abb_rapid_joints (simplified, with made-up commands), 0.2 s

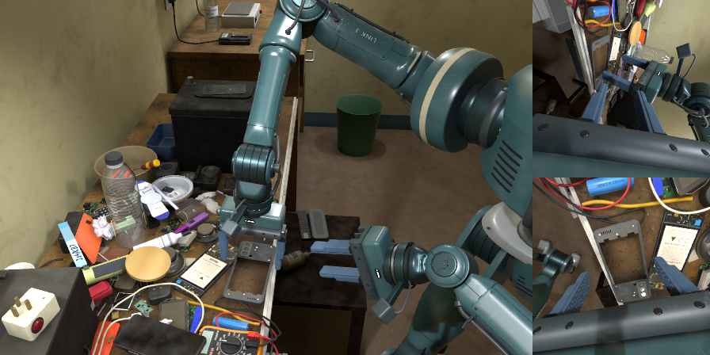R joints -43 130 14 112 -75 47 -3, 413 -353 69, 6 -2 -100, 64 -77 5, 94. L joints 62 11 -87 111 -160 40 -43, 364 -212 138, 32 -87 -38, 13 -35 93, 40. Torso joints 307. Camera 792 183 704, -51 -65 -57, -78 63 -2
T_ROB_R: MoveAbsJ [-42.5,129.8,14.1,111.9,-75.0,47.2,-2.5], v10, fine, tool0;
T_ROB_R: g_MoveTo 94.0;
T_ROB_L: MoveAbsJ [61.9,10.8,-87.4,111.4,-159.9,40.5,-43.0], v10, fine, tool0;
T_ROB_L: g_MoveTo 40.3;
Set_torso [307.2];

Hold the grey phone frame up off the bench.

T_ROB_R: MoveAbsJ [-48.3,130.1,13.8,110.2,-78.6,42.0,-1.6], v200, fine, tool0;
